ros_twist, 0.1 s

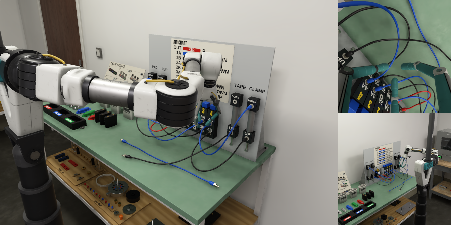R 602 -350 204, 20 22 -96, -55 83 8, 30, tips 0 -21 200, 19 11 199, -18 11 200. Base. Camera -223 -933 668, 67 63 -38, 69 -72 1

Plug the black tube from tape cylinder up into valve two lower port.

twist: {linear: {x: -0.099, y: 0.118, z: -0.044}, angular: {x: 0.11, y: -0.03, z: 0.67}}
gripper: {position: 0.030}
thumb: {thumb_x: 0.000, thumb_y: 0.000, thumb_z: 0.000}
index: {index_x: 0.000, index_y: 0.000, index_z: 0.000}
middle: {middle_x: 0.000, middle_y: 0.000, middle_z: 0.000}
cmd_vel: {linear: {x: 0.000, y: 0.000}, angular: {z: 0.00}}
